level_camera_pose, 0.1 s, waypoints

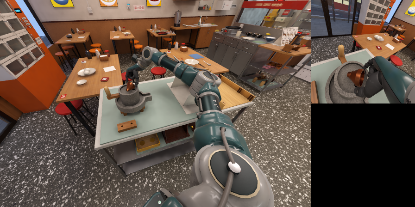R -157 377 578, -19 94 -28, -81 0 58, 41, tips 15 8 125, 15 84 126, 6 43 74, -10 41 65, -21 39 59. Base. Head -42 44. Camera 1391, 0 70 72, 100 0 0
R461594395481594472419500558041t500500500i500500500m500500500r500500500l500500500 B500500500 E500500

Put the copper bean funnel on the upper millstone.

R460595394480594472419500558038t500503500i500498500m500500501r500500501l500499501 E503500
